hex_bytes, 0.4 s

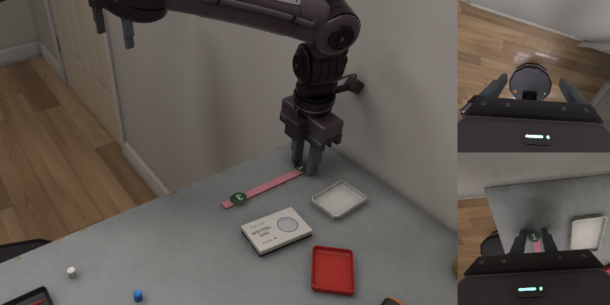R 138 562 718, -2 100 4, 55 4 -83, 32. L -273 477 1102, 0 100 0, 69 0 -72, 110. Camera 575, 0 60 80, 100 0 0

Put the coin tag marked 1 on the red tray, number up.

7FF8038047FE8087FDBBE7FF800800800800800000
